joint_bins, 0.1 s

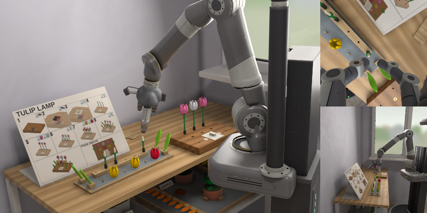R joints -25 7 -37 126 1 41 34, 521 -71 942, 24 -1 -97, 42 -90 11, 16, tips 0 -21 176, 30 124 158, 0 18 178, -30 124 157. Torso joints 676. Base. Camera -342 1381 1608, 45 -83 -33, -89 -46 -6

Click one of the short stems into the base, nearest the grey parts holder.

129 129 129 129 131 125 128 27 128 128 128 128 128 128 128 128 128 128 128 128 128 128 128 128
